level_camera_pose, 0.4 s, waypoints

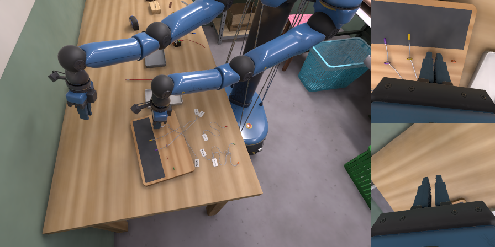R -365 597 414, -20 96 -19, 8 21 97, 14. L -119 696 430, -20 98 -4, -21 0 98, 8. Camera 739, 0 85 53, 100 0 0
R409649353480596481508521597014 L470674358480598496479500598008

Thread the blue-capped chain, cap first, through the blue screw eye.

L470677358480598496479500598009
